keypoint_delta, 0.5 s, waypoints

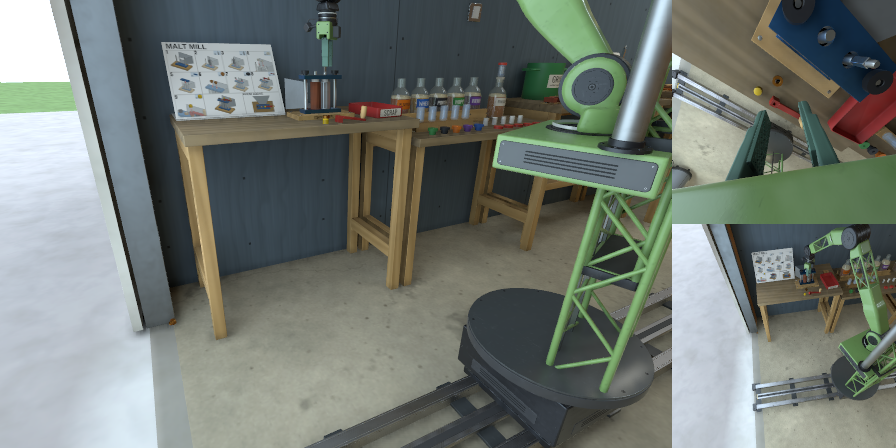R -31 29 1481, 0 100 0, 24 0 97, 37. Base. Camera 1018, 0 40 92, 100 -1 0

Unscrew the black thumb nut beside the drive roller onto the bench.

R511461547482500507518500491 B500500500
